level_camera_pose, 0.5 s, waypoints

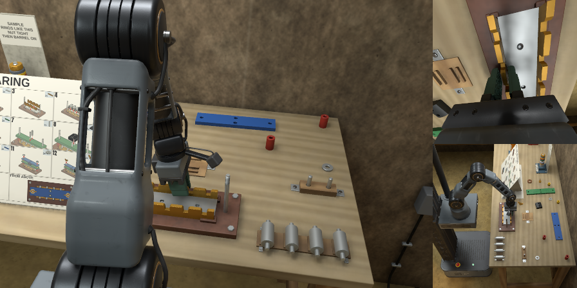R -63 626 659, 18 98 -2, -14 0 -99, 16. Base. Camera 1522, 2 60 80, 100 -3 0
R484657415518598498486500401016 B500500500

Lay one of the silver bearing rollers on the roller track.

R495644408517599498486500401056
